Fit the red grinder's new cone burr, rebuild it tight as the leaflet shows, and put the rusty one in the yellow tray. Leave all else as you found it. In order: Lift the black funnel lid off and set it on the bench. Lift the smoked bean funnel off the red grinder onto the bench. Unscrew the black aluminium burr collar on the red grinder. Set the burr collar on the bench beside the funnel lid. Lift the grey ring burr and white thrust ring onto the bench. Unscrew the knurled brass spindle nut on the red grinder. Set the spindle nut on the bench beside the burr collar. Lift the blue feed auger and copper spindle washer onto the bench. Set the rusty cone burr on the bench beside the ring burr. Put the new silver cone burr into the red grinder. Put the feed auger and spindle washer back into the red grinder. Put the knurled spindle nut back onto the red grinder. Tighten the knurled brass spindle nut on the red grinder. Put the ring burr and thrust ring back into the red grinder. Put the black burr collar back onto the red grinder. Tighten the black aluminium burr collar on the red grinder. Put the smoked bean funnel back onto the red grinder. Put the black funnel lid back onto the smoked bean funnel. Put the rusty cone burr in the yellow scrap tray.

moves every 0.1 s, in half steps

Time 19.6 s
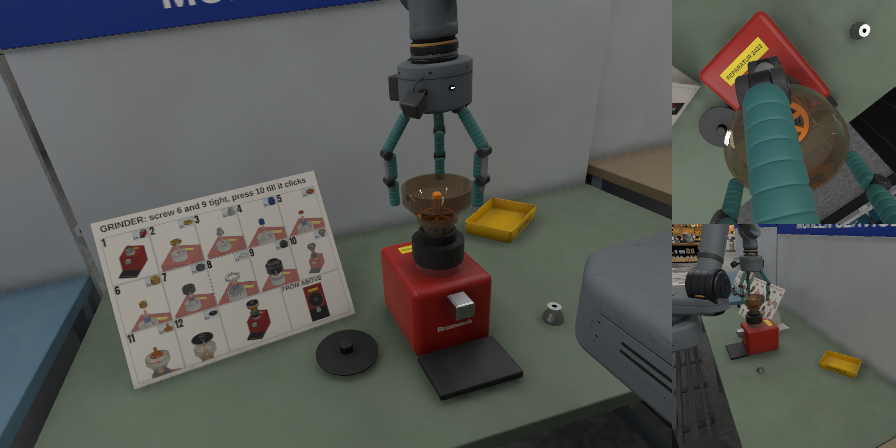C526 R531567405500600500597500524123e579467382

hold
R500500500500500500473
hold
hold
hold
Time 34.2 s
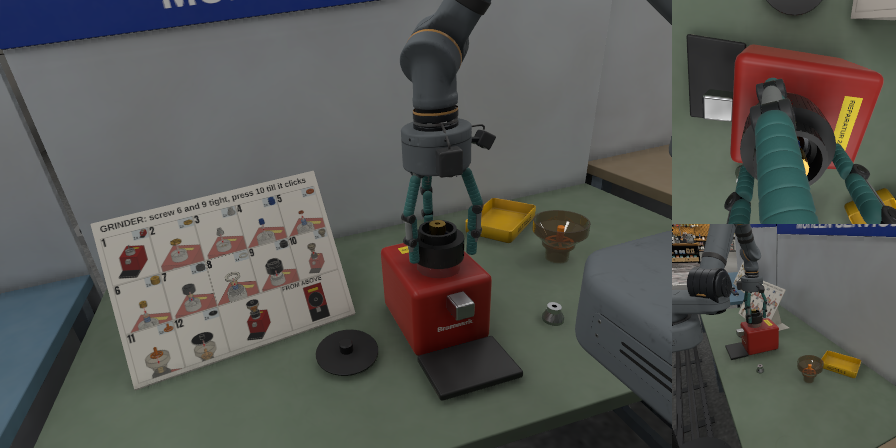C526 R531589405500600500410500543092e568473387

R500500500499620502500
R500500500500620500500
R500500500500618500500
R500500500500618500500
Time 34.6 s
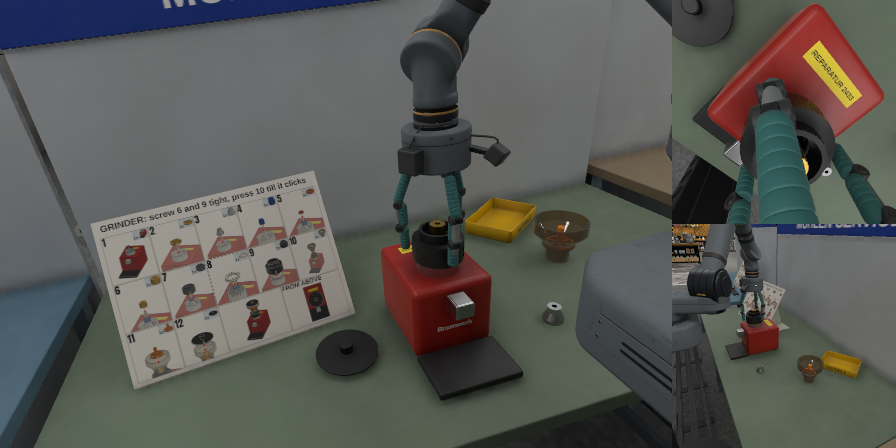C526 R531589405500600500489500599092e568473387

R500500500500618500500
R500500500500618500500e504502499
R500500500500620500500
R501500498500620500500
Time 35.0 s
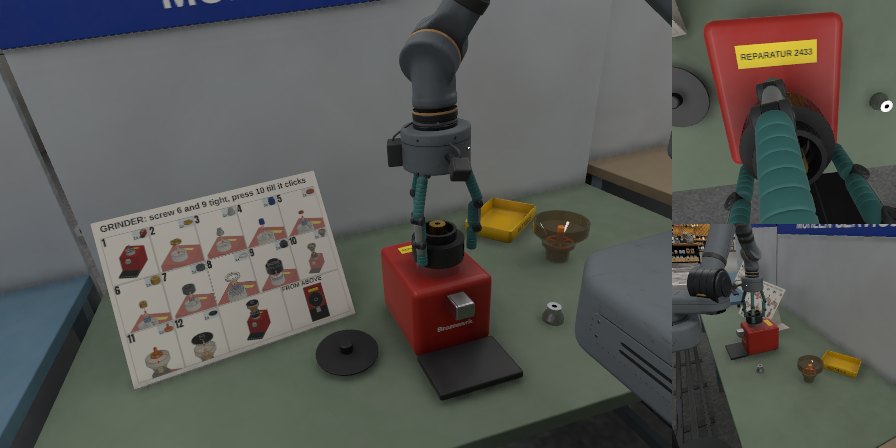C526 R531589405500600500562500578092e568473387

R498500499502618501500
R498500499502618501500
R500500500501618502500
R502500501499618502500
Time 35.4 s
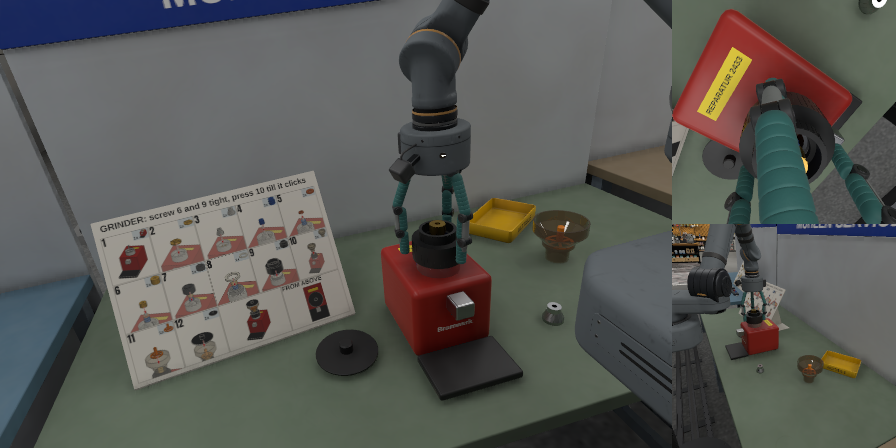C526 R531589405500600500599500488092e568472387

R502500501500618500500
R500500500500618500500
R498500499500614500483
R500500500500578500500
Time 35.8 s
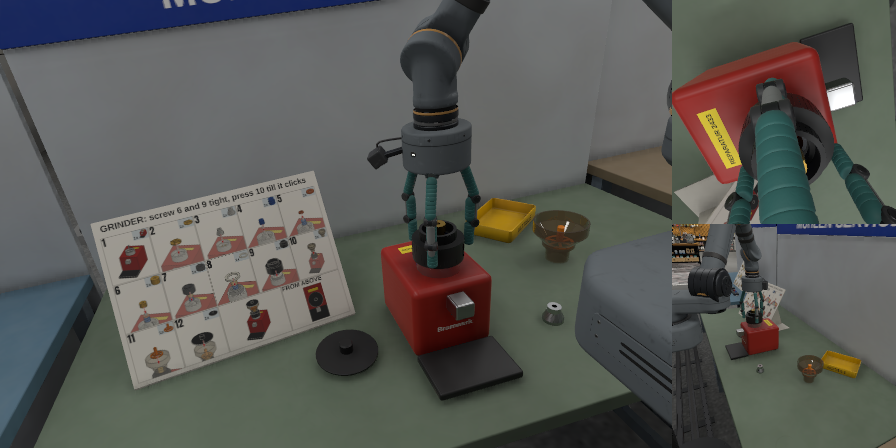C526 R531589405500600500563500422091e568472387

R500500500
R500500500500504500500
hold
R501500498500500500500
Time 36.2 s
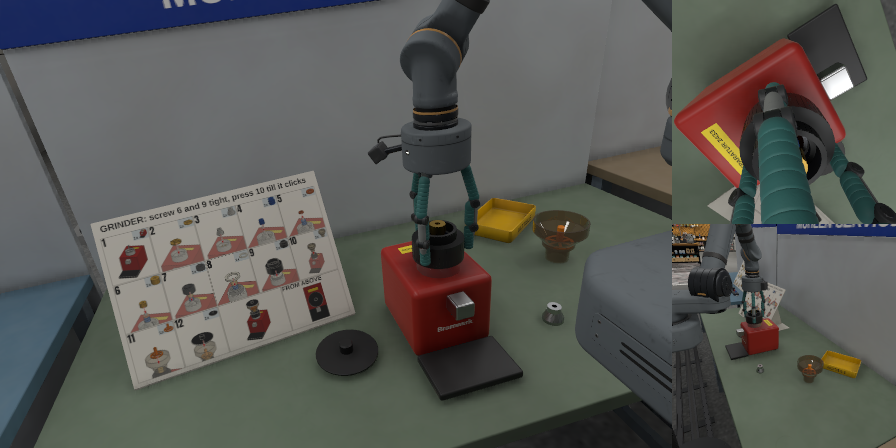C526 R531589405500600500542500409082e568472387

R501500498500500500490
hold
R501500498500496500500
R501500498500460500500
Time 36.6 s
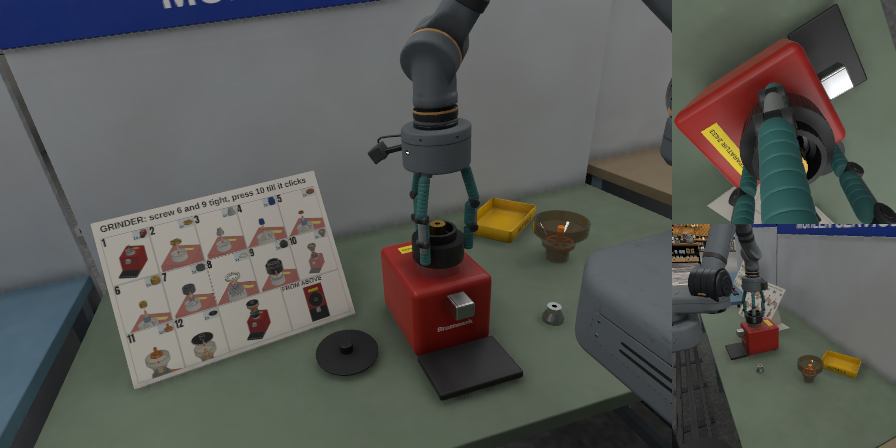C526 R531589405500600500543500410082e568472387

R501500498500412500500
R501500498500388500500e506506500
R501500498500382500500
R501500498500384500500
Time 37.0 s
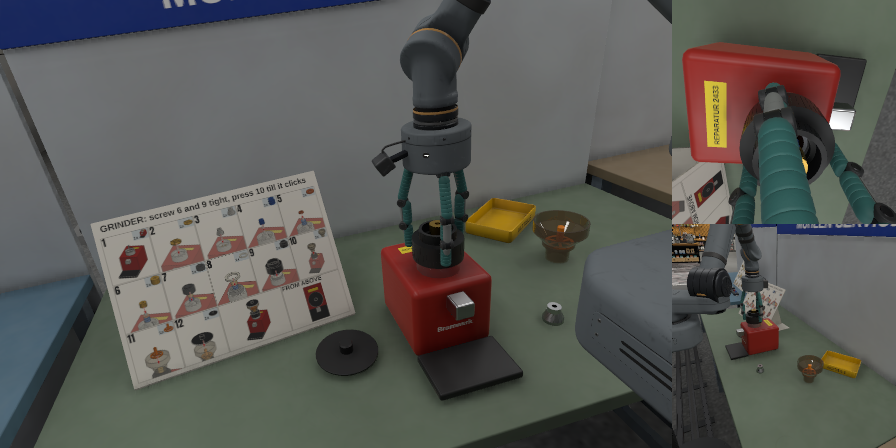C526 R531589405500600500589500454082e568473387

R501500498500384500500
R501500498500382500500
R501500498500384500500
R501500498500382500500
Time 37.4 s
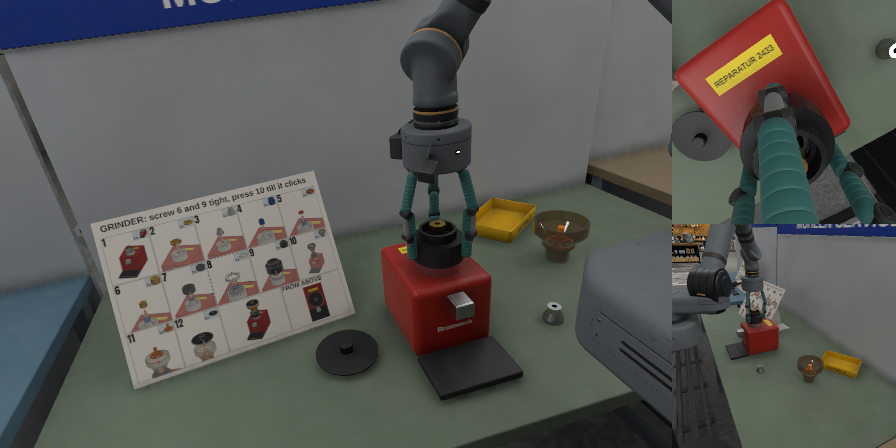C526 R531589405500600500587500550082e568473387

R501500498500382500500
R501502498500384500500
R500502500500382500500
R500502500500384500500
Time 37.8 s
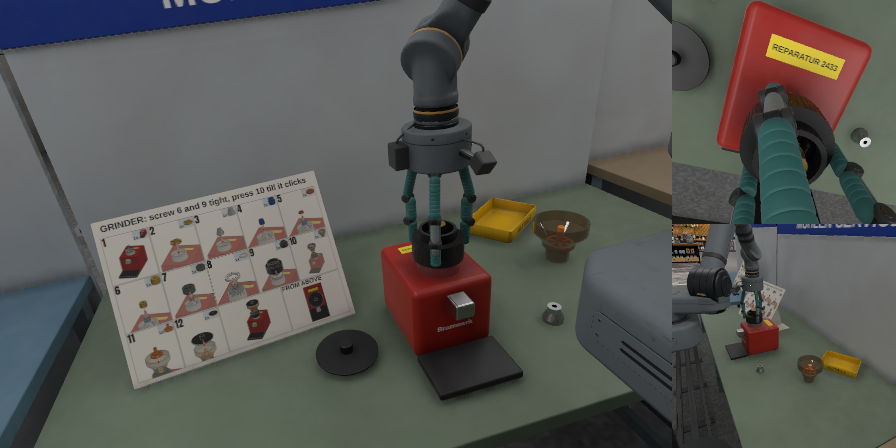C526 R531589405500600500516500599082e568472387

R500502500501384498500
R500502500501382498500
R500502500501382498500
R500502500501384498500
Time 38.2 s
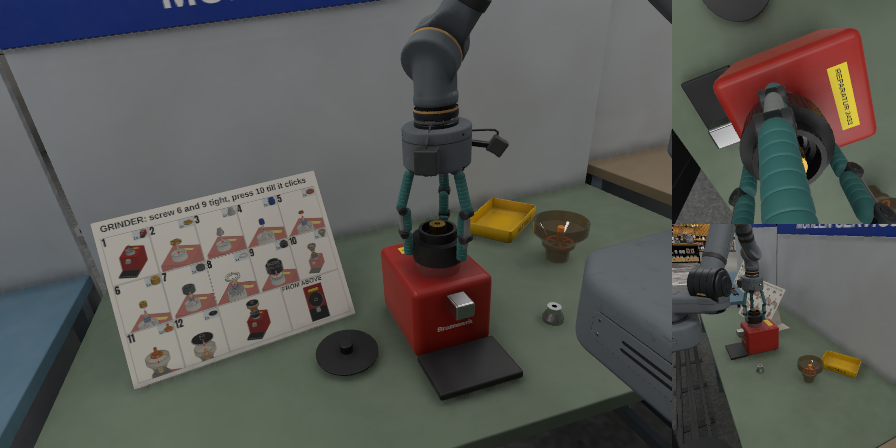C526 R531589405500600500433500574082e568472387

R500502500501384498500
R498502499500382500500e504506499
R498502499500382500500
R498502499500382500500
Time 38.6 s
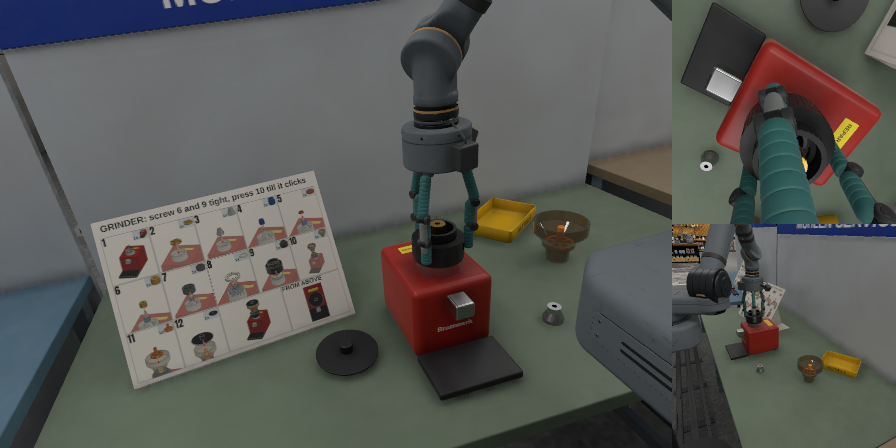C526 R531589405500600499400500494082e569473387

R498502499500388500500
R498502499500424500500
R498502499502470501500
hold
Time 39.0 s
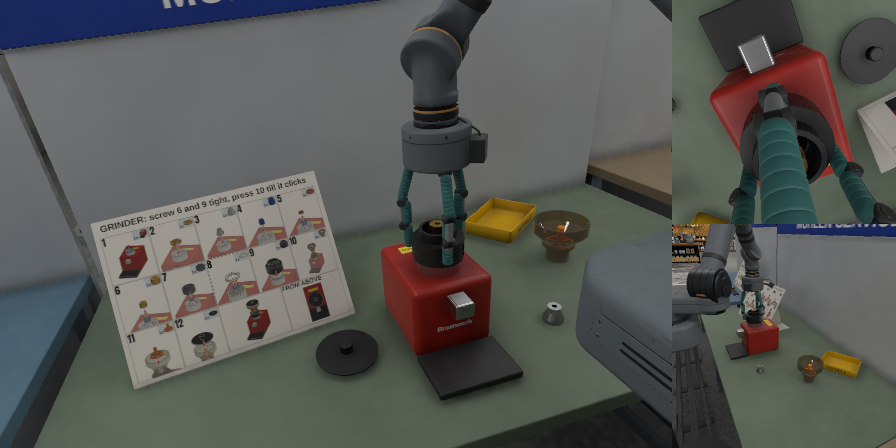C526 R531588405500600499419500442082e569473387

hold
R500500500500500500500
hold
hold
hold
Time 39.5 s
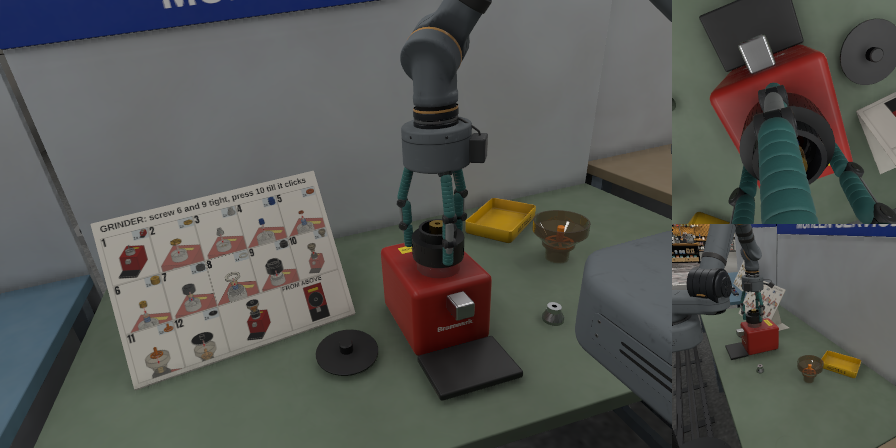C526 R531588405500600499419500442082e569473387

R500500500500500500510
hold
hold
hold
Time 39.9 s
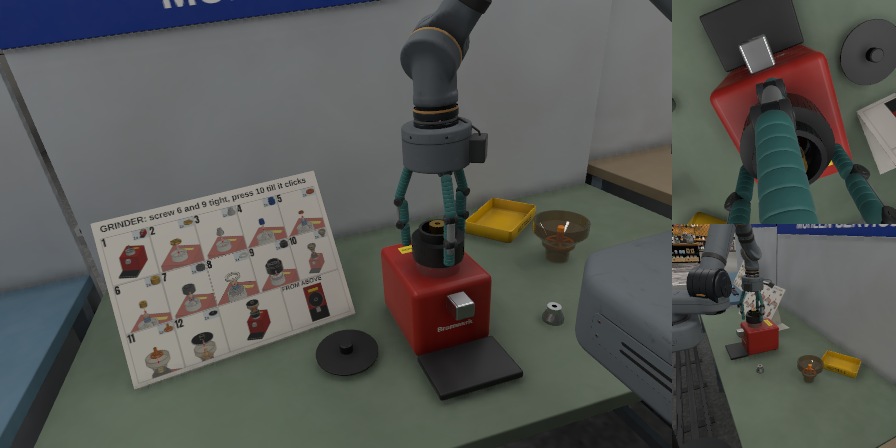C526 R531588405500600499419500442092e569473387

R500500500500512500500
R498502499502556501500
R498502499502598501500
R498500499500616500500
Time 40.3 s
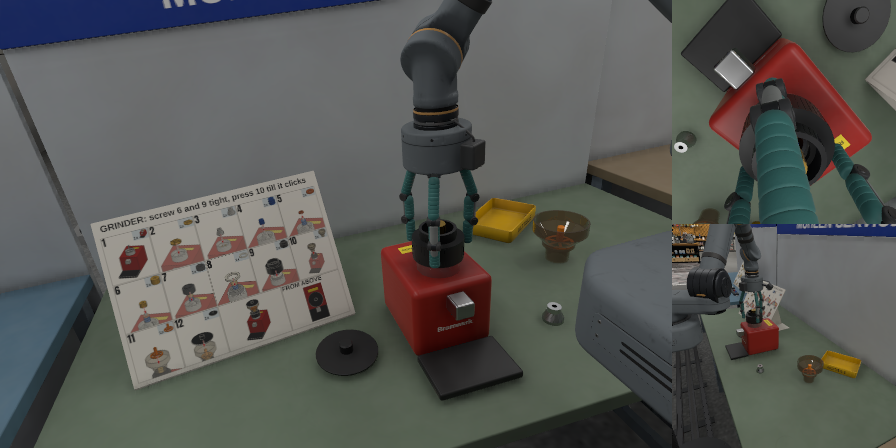C526 R531589405500600500401500488092e569473387

R500500500500618500500
R500500500500618500500
R500500500500620500500
R500500500500620500500
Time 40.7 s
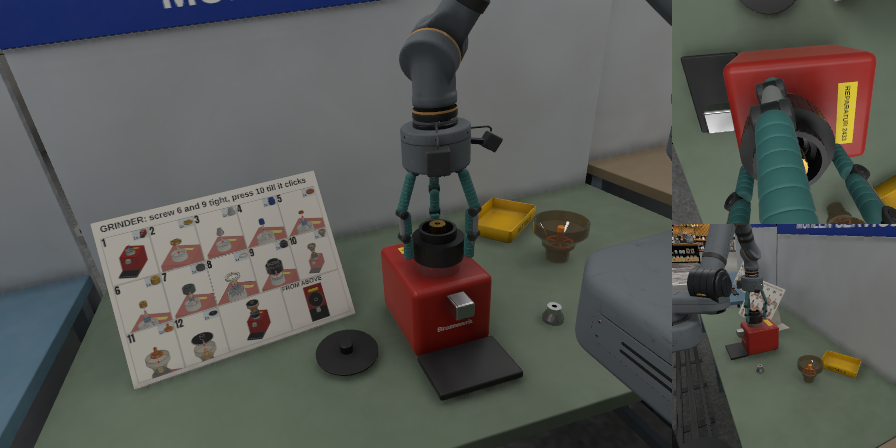C526 R531589405500600500429500570092e568473387

R500500500500618500500
R500500500499618502500
R500500500499618502500
R502500499500618500500
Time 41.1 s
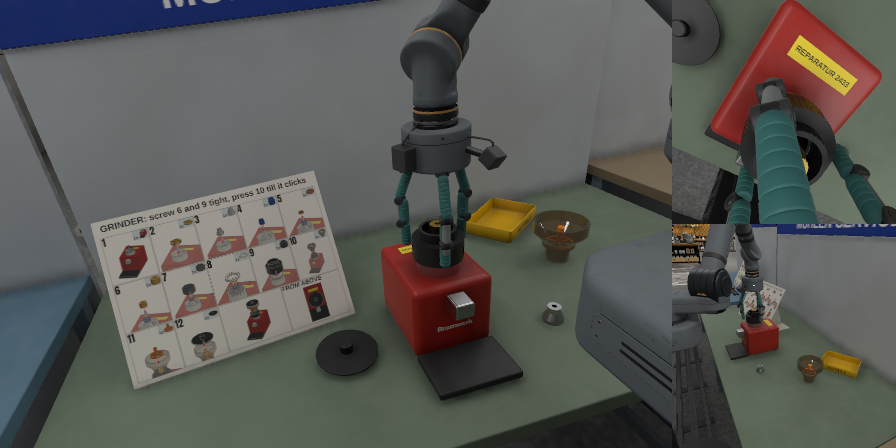C526 R531589405500600500510500599092e568472387

R500500500500618500500
R500500500500618500500e502504501
R500500500500618500500
R502500501500618500500
